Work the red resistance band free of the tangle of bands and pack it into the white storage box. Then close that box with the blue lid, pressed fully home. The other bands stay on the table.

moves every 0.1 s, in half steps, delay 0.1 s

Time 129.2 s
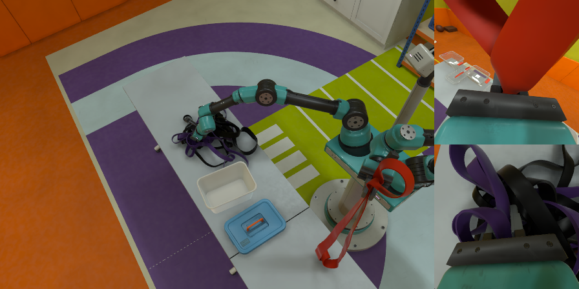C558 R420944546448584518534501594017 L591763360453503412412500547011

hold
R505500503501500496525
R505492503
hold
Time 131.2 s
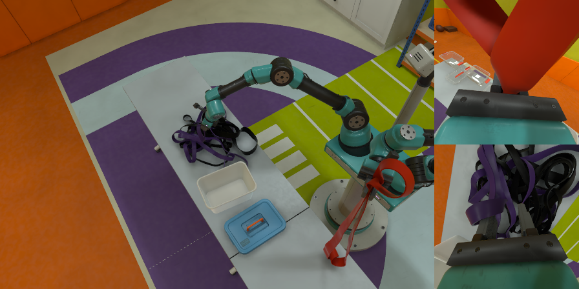C558 R444904538462590519542498591042 L591762360453504412412500547011

R524462489
R513478495498500498500
hold
hold
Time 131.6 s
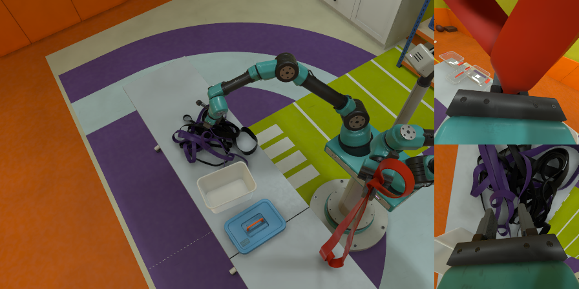C558 R448897536463591518542499591042 L591762360453503412412500547011

hold
hold
hold
hold
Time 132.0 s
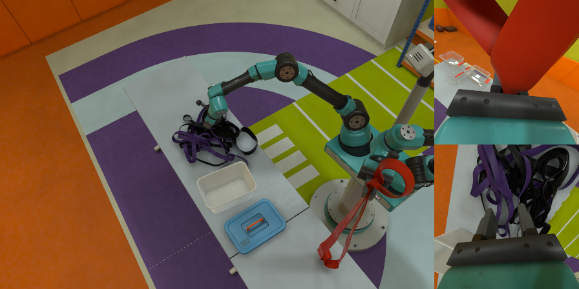C558 R448897536463591518542499591042 L591762360453503412412500547011

hold
hold
hold
hold
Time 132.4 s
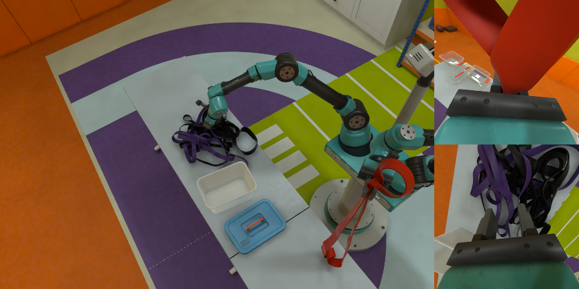C558 R448897536463591518542499591042 L591762360453504412412500547011

hold
hold
hold
hold
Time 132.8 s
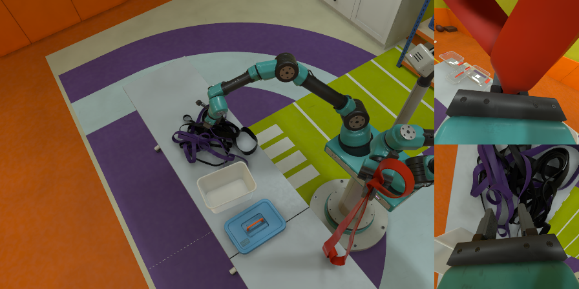C558 R448897536463591518542499591042 L591762360453504412412500547011

hold
hold
hold
hold
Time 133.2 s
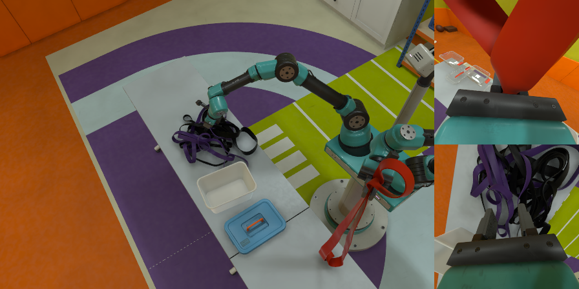C558 R448897536463591518542499591042 L591762360453504412412500547011

hold
hold
hold
hold
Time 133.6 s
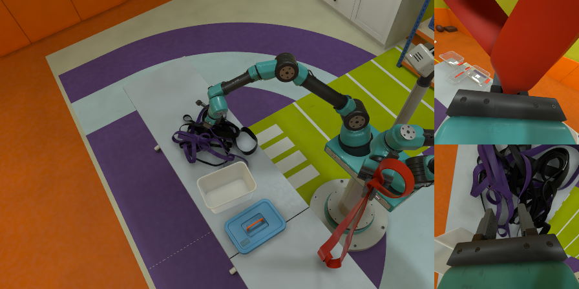C558 R448897536463591518542499591042 L591762360453503412412500547011

hold
hold
hold
hold
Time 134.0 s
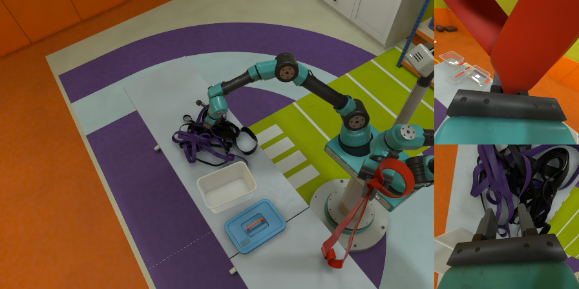C558 R448897536463591518542499591042 L591762360453504412412500547011

hold
hold
hold
hold
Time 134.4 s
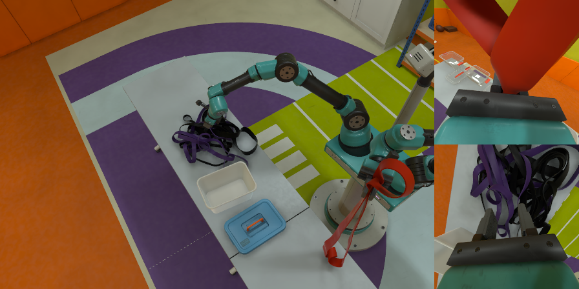C558 R448897536463591518542499591042 L591762360453504412412500547011

hold
hold
hold
hold
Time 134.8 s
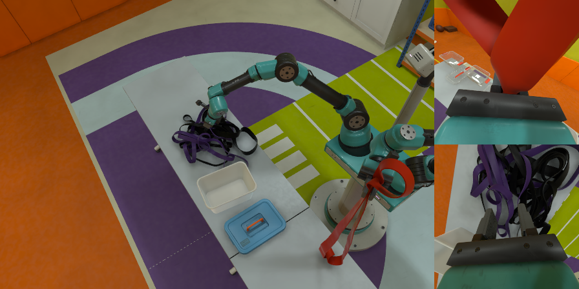C558 R448897536463591518542499591042 L591762360453504412412500547011

hold
hold
hold
hold
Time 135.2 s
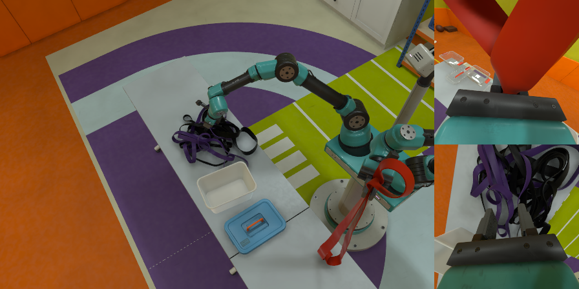C558 R448897536463591518542499591042 L591762360453504412412500547011

hold
hold
hold
hold
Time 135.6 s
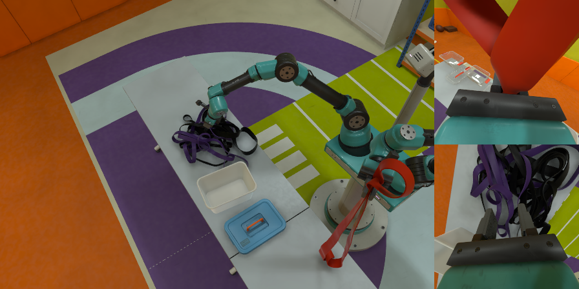C558 R448897536463591518542499591042 L591762360453503412412500547011

hold
hold
hold
hold
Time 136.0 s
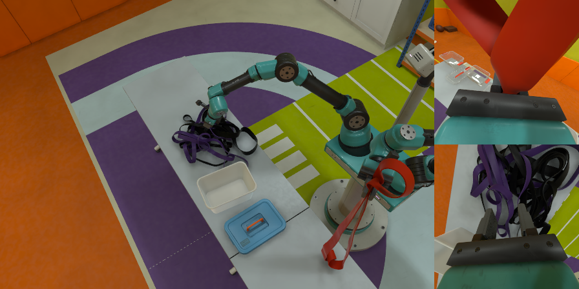C558 R448897536463591518542499591042 L591762360453503412412500547011

hold
hold
hold
hold
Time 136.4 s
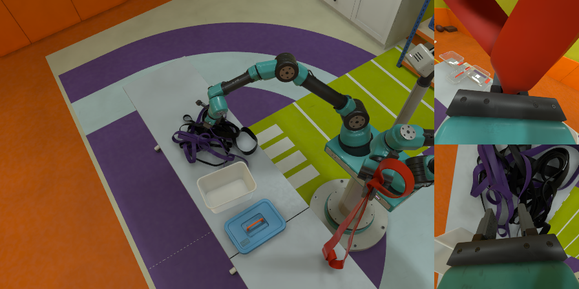C558 R448897536463591518542499591042 L591762360453503412412500547011

hold
hold
hold
hold
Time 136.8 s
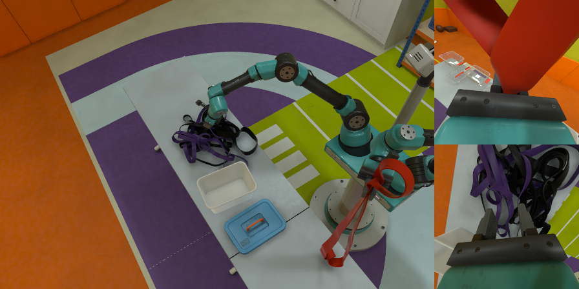C558 R448897536463591518542499591042 L591762360453504412412500547011

hold
hold
hold
hold
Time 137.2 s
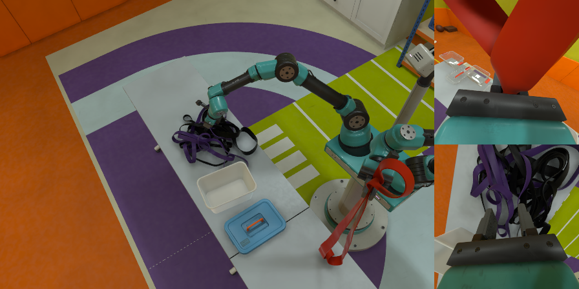C558 R448897536463591518542499591042 L591762360453504412412500547011

hold
hold
hold
R487512486500500502534
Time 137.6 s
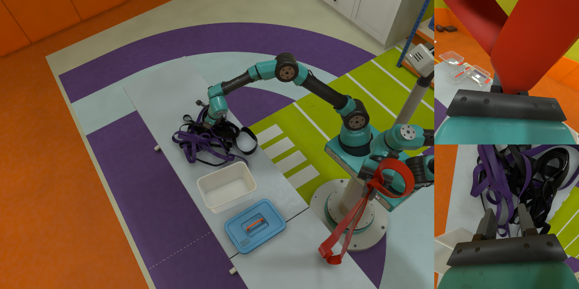C558 R448897536463591518542499591042 L591762360453504412412500547011

R472524471
R458540456503500504500
R447548443503500505500
R442554436501498506500
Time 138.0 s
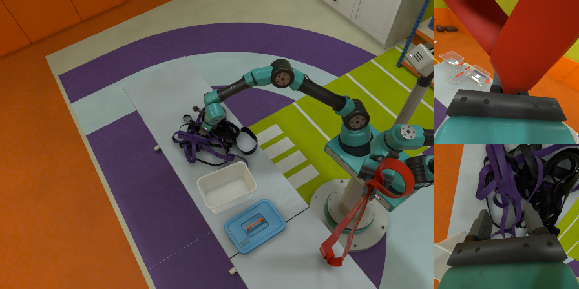C558 R441903529461590519542499591066 L591762360453504412412500547011

R440552439502500508500
R442556438502500508500
R445558444502500508500
R456558456501500506500
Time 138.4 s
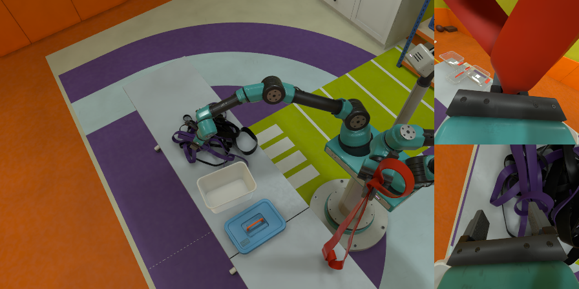C558 R428916515457588520542500591076 L591762360453503412412500547011

R469558468503500504500
R479558480
R489558488
R495556495
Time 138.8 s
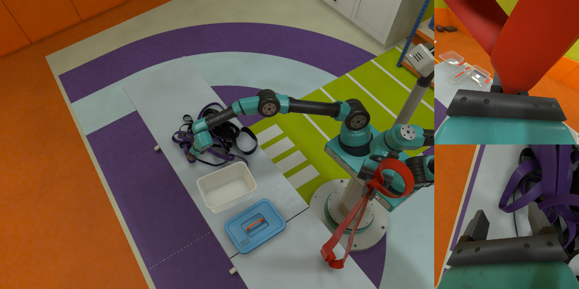C558 R422929509456587522542499591076 L591762360453503412412500547011

R498556498
R500558500
R500556500
R500550500
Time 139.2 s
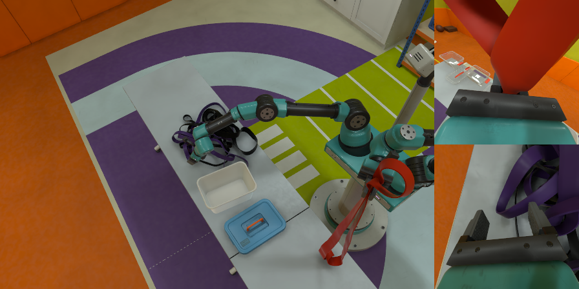C558 R421941508456587522542499591076 L591762360453504412412500547011

R500542500
R500524500
hold
hold
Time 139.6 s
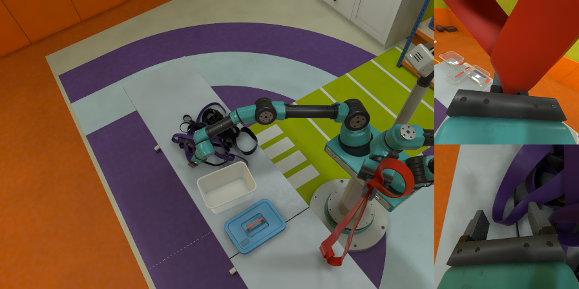C558 R421948509455587522542499591076 L591762360453504412412500547011

hold
hold
hold
R500502500
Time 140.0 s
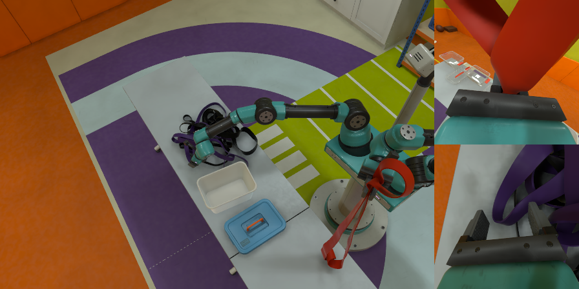C558 R421948509455587522542499591076 L591762360453503412412500547011

hold
R500504500
hold
hold
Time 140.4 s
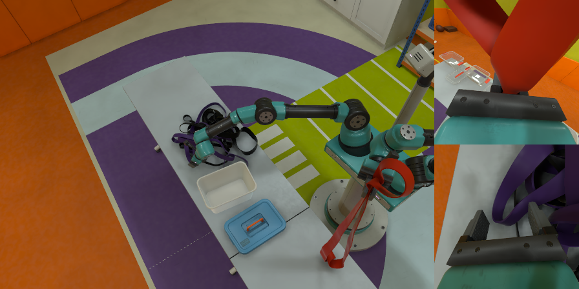C558 R421949509455587522542499591076 L591762360453503412412500547011

R502502500
hold
R500502498
hold
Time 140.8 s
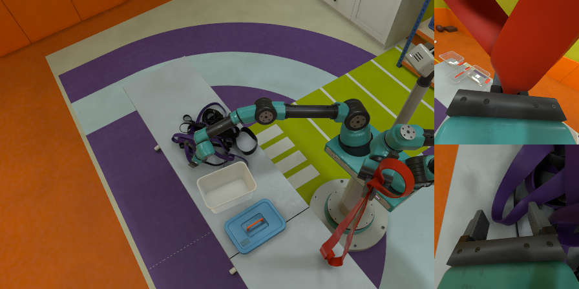C558 R422949509455587522542499591076 L591762360453504412412500547011

hold
hold
hold
hold
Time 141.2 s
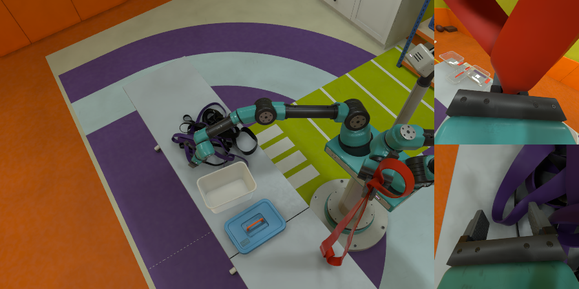C558 R421949509455587522542499591076 L591762360453504412412500547011

hold
hold
R500500500500500500460
R500500500498500500460
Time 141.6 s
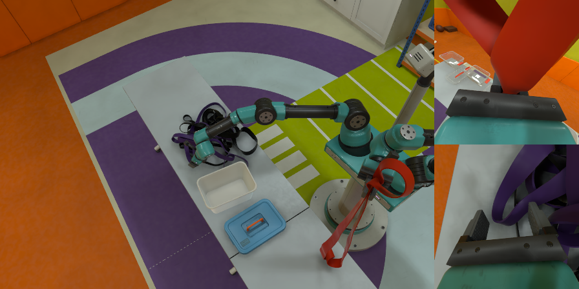C558 R421949509455587522542499591076 L591762360453504412412500547011

R500500500498500500460
R500500500500500500460
R500500500500500500490
R500500500498500500490
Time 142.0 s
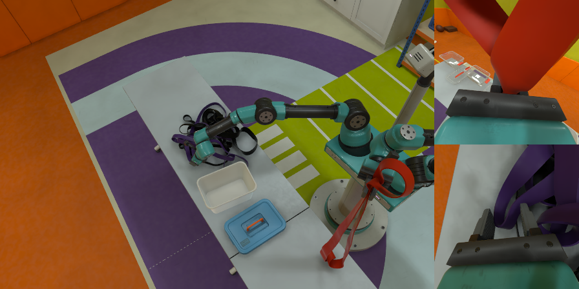C558 R421949508455587522542499591046 L591762360453503412412500547011

R500500500498500500490
R500502500500500500490
R500502500500500500490
R500500500500500500490
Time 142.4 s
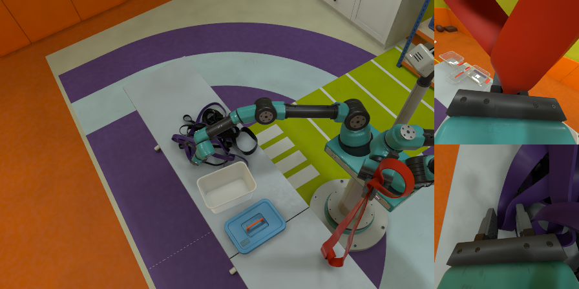C558 R421949509455587521542500591032 L591762360453504412412500547011

R500500500500500500490
R500500500500500500490
R500500500500500500490
R500500498500500500490
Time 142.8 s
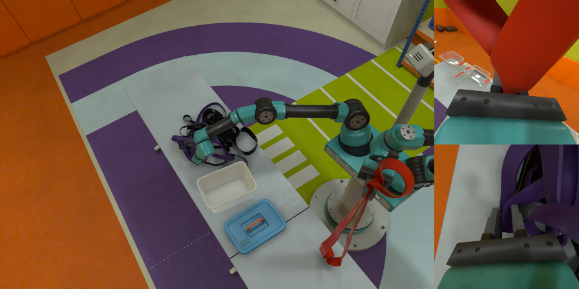C558 R422949509455587521542500591017 L591762360453504412412500547011

R500502498500500500491
R500502500500500500492
R500500500500498500493
R500500500500498500493
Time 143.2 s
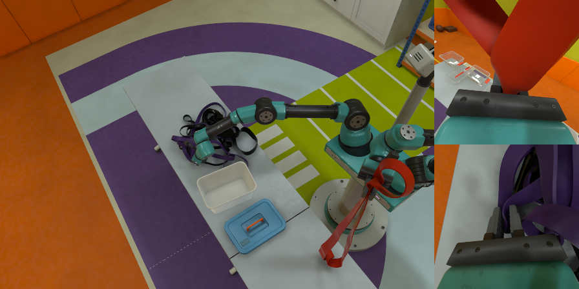C558 R422949509455587522542500591015 L591762360453503412412500547011

R500502500500500500493
hold
hold
hold
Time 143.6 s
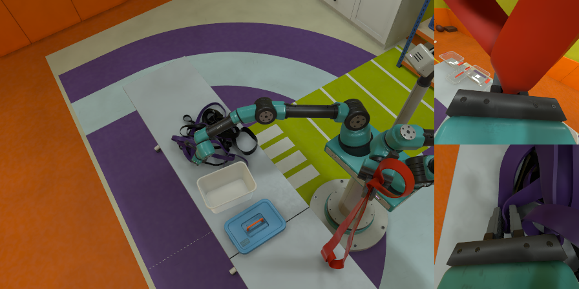C558 R422949509455586521543500590014 L591762360453503412412500547011

hold
R498482502
R497464507500498500500
R495452515
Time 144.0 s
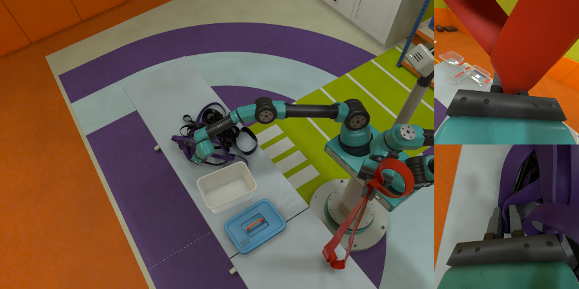C558 R421946509454586521542500591014 L591763360453504412412500547011

R493454526500500502500
R492458532
R492468532500500502500
R494484522
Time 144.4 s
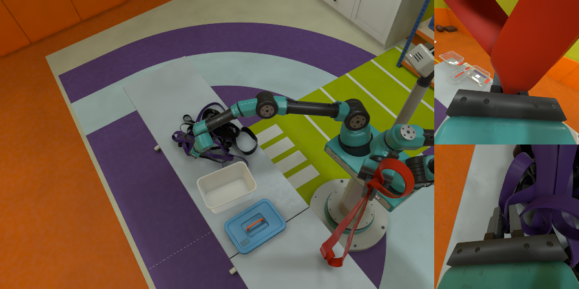C558 R420937514453586521542501591012 L591762360453503412412500547011

R498496509502500502494
R498498502502500500494
R500498502500500500494
R500500502500500500495
